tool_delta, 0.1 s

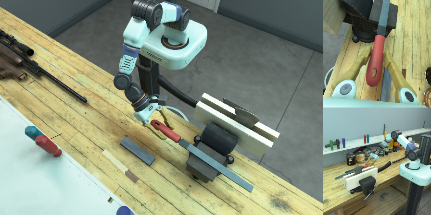R 9 635 314, 58 69 -43, -60 0 -80, 29. Camera 1632, -1 84 54, 100 1 0

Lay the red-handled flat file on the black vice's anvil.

R492500506500498500471
